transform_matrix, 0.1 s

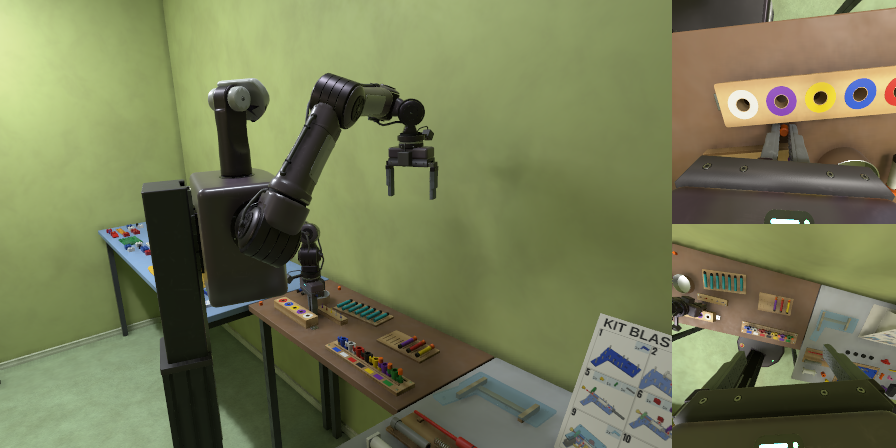R 504 1 487, 0 0 -100, 57 -82 0, 110. L 321 389 18, 0 0 -100, -10 100 0, 12. Base. Camera -94 -1100 741, 32 91 -26, 94 -34 -5
right matrix: 0.820 0.572 0.000 0.504 0.572 -0.820 0.002 0.001 0.001 -0.002 -1.000 0.487; gripper: 0.110
left matrix: -0.995 -0.099 -0.003 0.321 -0.099 0.995 0.001 0.389 0.003 0.001 -1.000 0.018; gripper: 0.012
base: 0.000 0.000 0.000

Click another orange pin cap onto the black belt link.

right matrix: 0.820 0.572 0.000 0.503 0.572 -0.820 0.002 0.000 0.001 -0.002 -1.000 0.487
left matrix: -0.996 -0.090 -0.003 0.321 -0.090 0.996 0.000 0.387 0.003 0.000 -1.000 0.041; gripper: 0.000
